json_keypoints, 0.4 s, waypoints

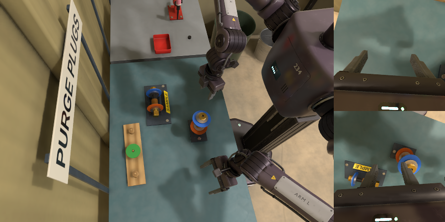R 358 -73 1041, 1 0 -100, -31 95 0, 50. L 414 259 914, 50 5 -87, 10 -100 0, 95. Base. Camera 614 379 1819, -9 -44 -89, -99 16 1
{"right": {"points": [357.7, -73.2, 1161.0, 369.4, -106.2, 1041.0, 347.5, -39.5, 1041.0]}, "left": {"points": [354.6, 253.5, 1018.4, 419.8, 202.2, 914.4, 408.7, 316.4, 914.5]}, "base": [0.0, 0.0, 0.000]}

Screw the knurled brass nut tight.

{"right": {"points": [354.2, -85.8, 1162.4, 365.5, -119.4, 1042.5, 343.6, -52.8, 1042.3]}, "left": {"points": [354.6, 254.7, 1017.8, 419.8, 203.4, 913.8, 408.6, 317.7, 913.9]}, "base": [-0.1, 0.1, 0.000]}
